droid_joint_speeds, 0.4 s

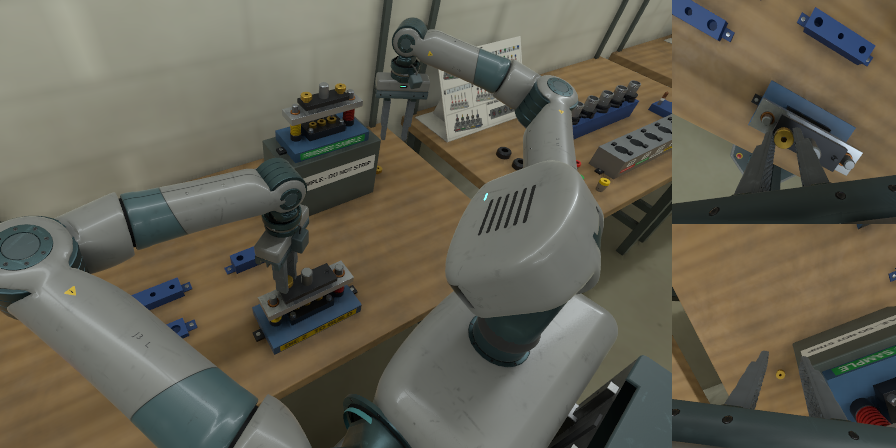R joints 108 62 -93 89 -81 103 70, 596 -480 233, -2 1 -100, 67 74 0, 46. L joints 106 20 -95 122 103 -83 126, 442 15 168, 0 0 -100, 43 -90 0, 28. Torso joints 696. Base. Camera 29 303 862, 48 -49 -72, -68 -73 5

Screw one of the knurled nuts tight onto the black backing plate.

[-0.17, -0.29, -0.04, -0.93, -0.14, -0.14, 0.16, 0.64, 0.00, 0.00, 0.00, 0.00, 0.00, 0.00, 0.00, 1.00, 0.000, 0.000, 0.000, 0.000]
